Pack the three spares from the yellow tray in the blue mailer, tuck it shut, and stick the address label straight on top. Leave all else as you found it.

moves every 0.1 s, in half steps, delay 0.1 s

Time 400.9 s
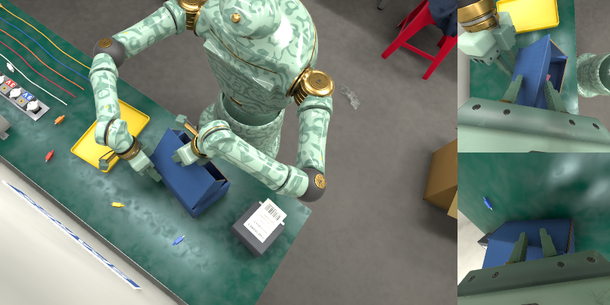C567 R470751332546585474451548573027e433716417 L490731344455588517573525563045e576713316

L513530514476500526500
L512532511476502526500e539542499
L510532510477502524500e538544501
L508530509482500520500
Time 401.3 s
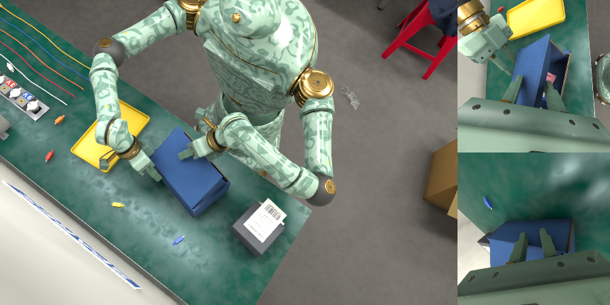C567 R470751332546585474451548573026e433716417 L493737347437578502565551556045e586721315

L507524508491500508500
L505516507503500495500
L504508505517500482500
L504502505524500474503
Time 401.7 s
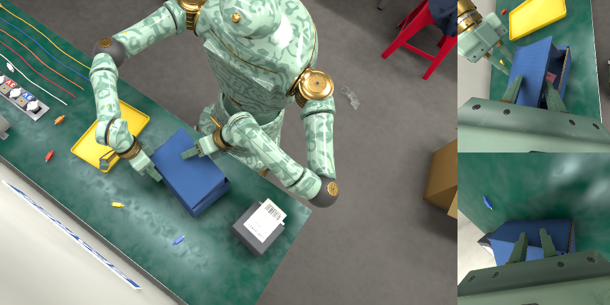C567 R470751332546585474451548573027e433716417 L495740349434575498562556555045e590725315

L504502505526500471500
L508504509526500471526
L516508516527500472500
L520514518524500474507
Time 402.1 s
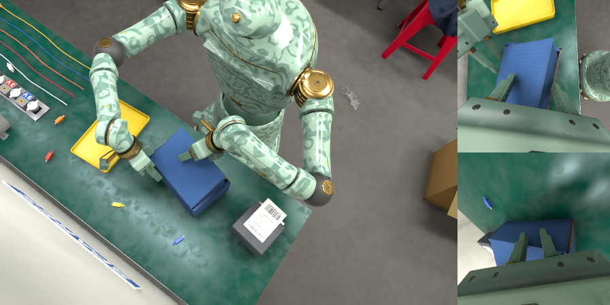C567 R470751332546585474451548573027e433716417 L496741350451586513572531562073e585722315

L519526515519500479500
L514532512516500484500
L508532507512500486500
L503524502508500491500
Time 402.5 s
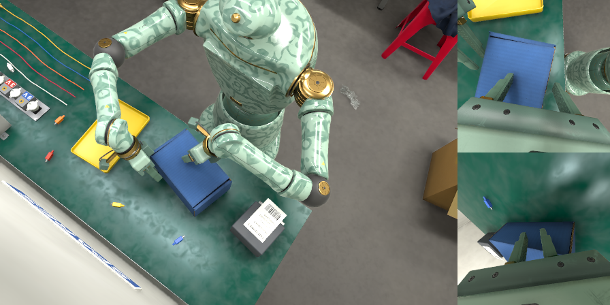C567 R470751332546585474451548573027e433716417 L499745353463590524575514565080e583723315

hold
hold
hold
hold
R497480505 L504490505
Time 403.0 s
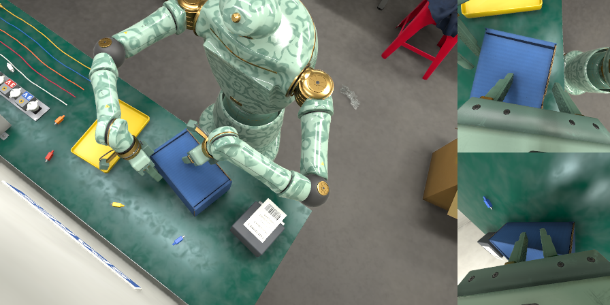C567 R470751332546585474451548573027e433716417 L500747353465590527575510565080e583724316

R491460511 L509470508
R487442518496500502500 L518450505506500497500
R485434522495496504497 L528446500513496498495
R492452518492484507500 L538466489522490498500
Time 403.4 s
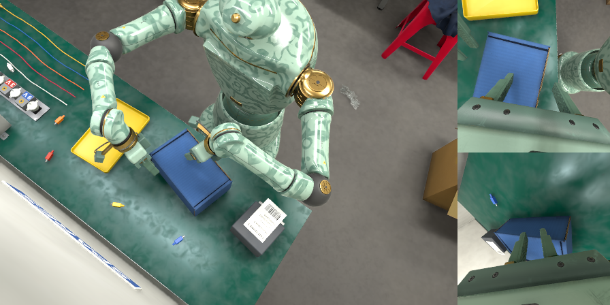C567 R468742335545585473451549572027e431712419 L503740354467590530575506565080e583721315

R502476513487474511497 L545486477527484497496
R506488510485470514500 L548496472531482494500
R507492511485468514500 L549498475532480495496
R508492509485468514500 L547498474531480497500
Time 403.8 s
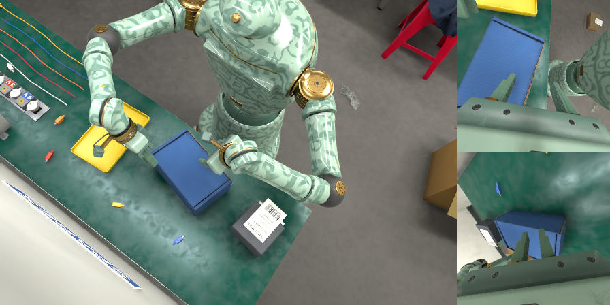C567 R468736338543586473433550556021e430707421 L512737348465583544567489574067e594723315

R509492508485468514496 L548498472531480497497
R508492509485468514500 L548498472530482496500
R506492510485468514500 L548498472531482494496
R508492509486470513500 L545498473531480494500
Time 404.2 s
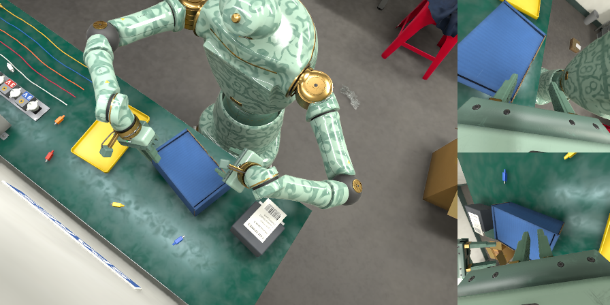C567 R470735340539588473417546531017e430704422 L523737342460572557554469578060e608728318

R507494508484470512495 L545498473531480497496
R507494508483470513500 L546496471531482497500
R508492509485468514500 L546496471530482496497
R508492509485468514500 L546496471530480496500
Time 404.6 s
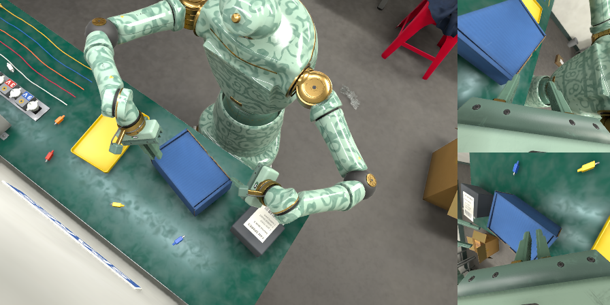C567 R472733341536589471408539505012e429703423 L533736335453558566541448575053e621730323

R508492509485470514497 L546496471531480497496
R508492509485470514500 L547496469531482497500
R507492508486468513500 L545498470531482494496
R507494508484468512500 L545496470531480494500
